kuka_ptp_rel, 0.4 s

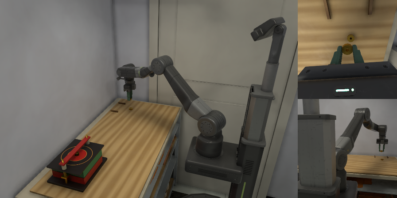R joints 22 61 41 0 78 -22, 680 -326 118, 1 0 -100, 0 -100 0, 27. Torso joints 447. Base. Camera 23 1191 896, 29 -86 -43, -95 -32 0

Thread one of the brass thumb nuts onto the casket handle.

PTP_REL {A1 -7.77, A2 -8.27, A3 7.86, A4 0.02, A5 0.13, A6 -23.05}
GRIP(0.5)
